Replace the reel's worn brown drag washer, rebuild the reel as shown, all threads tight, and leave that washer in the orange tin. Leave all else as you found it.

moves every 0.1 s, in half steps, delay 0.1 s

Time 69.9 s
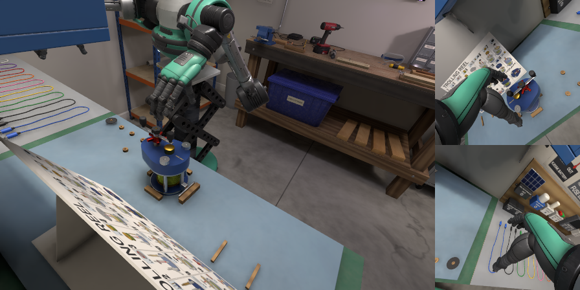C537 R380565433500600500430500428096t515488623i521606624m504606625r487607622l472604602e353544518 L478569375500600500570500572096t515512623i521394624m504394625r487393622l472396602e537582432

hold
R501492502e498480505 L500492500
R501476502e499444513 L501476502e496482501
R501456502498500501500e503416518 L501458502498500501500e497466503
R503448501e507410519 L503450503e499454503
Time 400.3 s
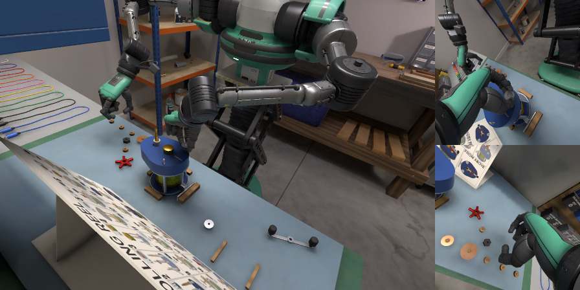C537 R427605410500600500444500417018t517524606i517570608m507543574r490541566l479539559e418529508 L487595369499600502546502411015t517468624i523438625m507437626r490458557l478459551e573541369

L497496499500508500500t500501500i500499500m500499500r500501501l500501501e489492500
L499494498500444500500t499501500i500498500e557494486
L500492500500400500500t499502500i500498500m500498500
L503492501500384500500t499502500i499498500m500498500
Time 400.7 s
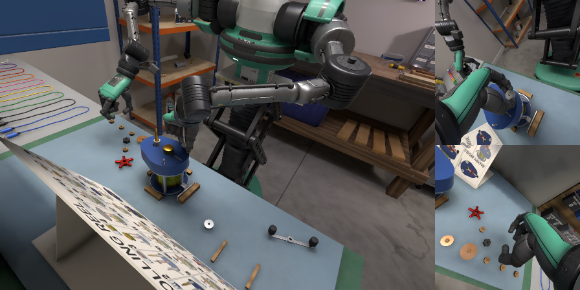C537 R427605410500600500444500417018t517524606i517570608m507543574r490541566l479539559e418529508 L486595369500600502546502411020t517470624i524436625m507435626r490459557l478459552e570540369

L501496502500386500500t500502500m500498500e602482496
L499496503499400503500t500501500
L499496503499414503500
L500500504501418502500i500499500m500499500r500500501l501500501
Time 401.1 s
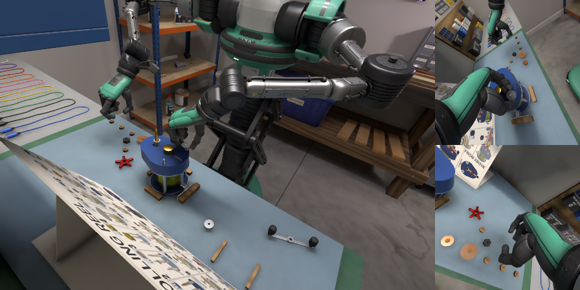C537 R427605410500600500444500417018t517524606i517570608m507543574r490541566l479539559e418529508 L486594369498600501595502470023t517472624i523434625m507433626r490459557l478459552e590537368

L499500503500420500500t499501500i501499500r500500502
L499500503498420501500i501499500l500500502
L499498503498416501500t499502500i501499500m500500499r500500504l501501505
L499500503500406500500i500499500r500500504
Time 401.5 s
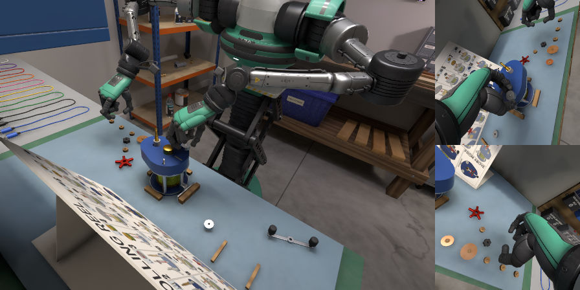C537 R427605410500600500444500417018t517524606i517570608m507543574r490541566l479539559e418529508 L486594370498600500596502528025t516473624i524433625m507432626r490459559l478459554e595534368

L497498499498394501500t499501500l501501504
L497500499497386499500r500500502l500500502
L497502499497382499500r500500502l500500502e395530507
L498506501499378498500r500500502
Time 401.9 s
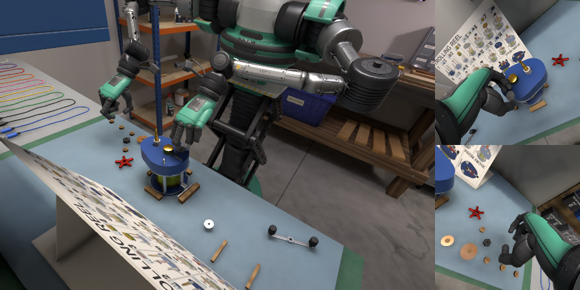C537 R427605410500600500444500417018t517524606i517570608m507543574r490541566l479539559e418529508 L486594369498600499548502588026t515474624i524433625m507432625r490459564l479461558e584540368

L499506503499384498500t500499500i500502500m500502500r500501502e388532527
L501504504499424496500t500496500i500505500m500504500
L501502504499468496500m500504500
Lt500496500i500504500m500505500
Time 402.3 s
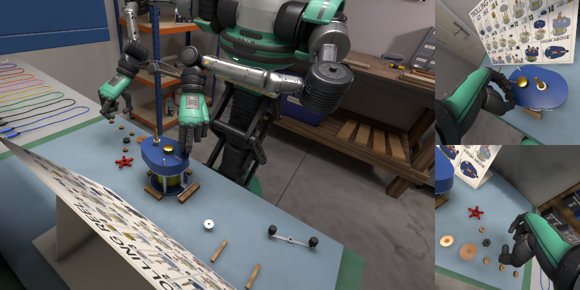C537 R427605410500600500444500417018t517524606i517570608m507543574r490541566l479539559e418529508 L486595369499600497483503599021t515472624i524436625m507435625r490460566l479461560e565545372

L502500499501506497500t500498500i500501500m500501500
L502500499501546497500t500494498i500502499m499502499r500499498l500500498
L502500499500590500500t501489496i499504498m499504497r500500497e582474474
L504500500501614502500t500489497r500500497l501500497
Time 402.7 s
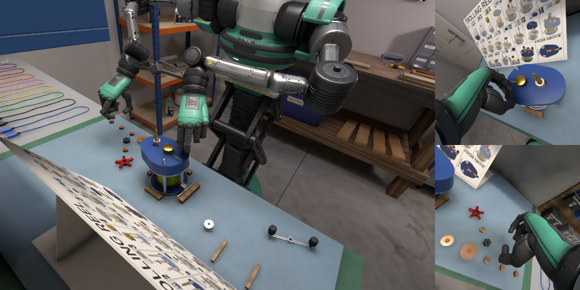C537 R427605410500600500444500417018t517524606i517570608m507543574r490541566l479539559e418529508 L485595370500600497504503600018t516470624i524438625m506437625r490460565l479461559e566545372

L504500500502622499500t500488497i499504499m500505499r500500497e613470486
L504500499502620499500t499489497r500500497l501499498
L504500499501616502500i500505499m500505499r500500497l500500498e584464499
L503500497501604504500t498489497r500500497l500500498
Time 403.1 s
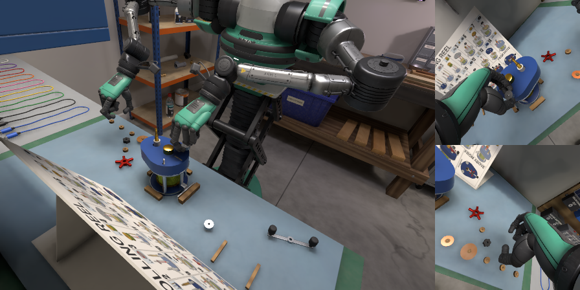C537 R427605410500600500444500417018t517524606i517570608m507543574r490541566l479539559e418529508 L486595370499600499579502561016t517469624i523438625m506437625r490460561l479460556e587539368

L501500497503590501500
L501500497503580501500r500499497l500499498
L501500497503578501500
L499500496501578502500
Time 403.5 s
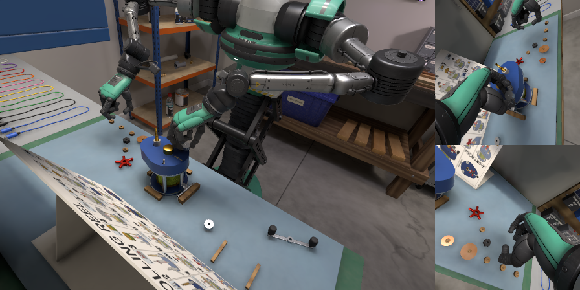C537 R427605410500600500444500417018t517524606i517570608m507543574r490541566l479539559e418529508 L486595370498600500600502500016t517469624i524438625m506437625r490459558l479460553e594534368

L499498496501580502500t497490497r499499499l500499498
L499498496503590501500e448544504
L499500496503606501500
L499498496503618501500t496490497r500498499
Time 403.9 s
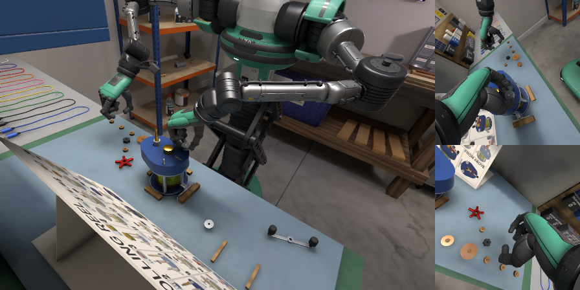C537 R427605410500600500444500417018t517524606i517570608m507543574r490541566l479539559e418529508 L487595369499600501581502441016t517469624i524438625m506437625r490458557l478458551e588539368

L499498496502622499500r500499499
L497498499502592499500t499496499i499502499m500503499
L498496501502544499500t501500500i499500500m500501500r500501501
Lt501501500i500499500m500499500
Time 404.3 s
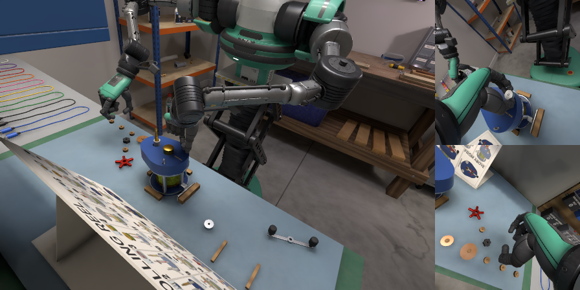C537 R427605410500600500444500417018t517524606i517570608m507543574r490541566l479539559e418529508 L487595369500600503524503403017t516469624i524438625m506436625r490457556l478458551e566542371

L500498500t500502500i500499500m500498500
Lt500502500i500498500m500498500
Lt500502500i500498500m500498500
Lt500501500
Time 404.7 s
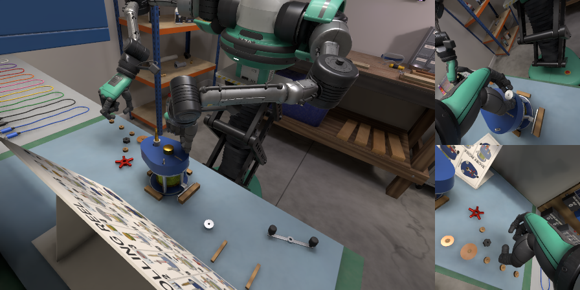C537 R427605410500600500444500417018t517524606i517570608m507543574r490541566l479539559e418529508 L486595369500600503519503402022t517471624i524435625m506434626r490458557l478458551e564542371

L501498502498468501500i500498500r500501502l500501501e539496489
L501496502498420501500t499501500r500502503l501503503
L503494501499392503500r500501506l501502505
L503494501499384503500t499502500e613488492
